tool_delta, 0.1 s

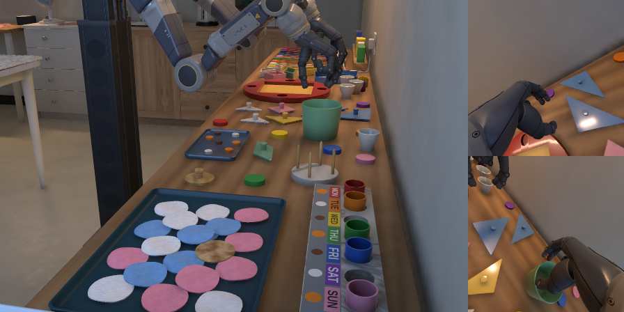R 210 256 1231, 0 100 0, 99 0 14, 44, tips 15 17 125, 24 76 125, 7 76 125, -10 40 66, -21 39 60. L 278 251 1479, -4 100 -7, -99 -3 12, 44, tips 15 -17 124, 24 -76 125, 6 -77 125, -10 -40 66, -22 -39 60. Base. Camera 384, 0 35 94, 100 1 0

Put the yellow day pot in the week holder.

R500500500500500500501t500500500r500500499l501501500 L462481500501506482499t500499500i500500500m500500500r500500500l500500500 B500500500
